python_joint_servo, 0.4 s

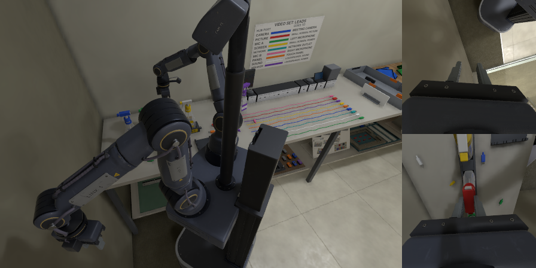R joints 9 29 4 90 -24 62 -39, 496 -289 253, 1 1 -100, -71 71 0, 22. L joints 65 -14 8 114 -10 64 61, 190 469 321, 0 0 -100, -91 -41 0, 36. Torso joints 577. Base. Camera -215 493 970, 38 -62 -69, -87 -49 -3
right.servo_j([0.156, 0.498, 0.078, 1.567, -0.425, 1.074, -0.673])
right.gripper.move(0.022)
left.servo_j([1.136, -0.246, 0.148, 1.989, -0.175, 1.111, 1.063])
left.gripper.move(0.036)
torso.move(0.577)
base.move(0.000, 0.000, 0.000)

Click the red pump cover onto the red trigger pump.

right.servo_j([0.158, 0.505, 0.075, 1.576, -0.429, 1.057, -0.669])
right.gripper.move(0.013)
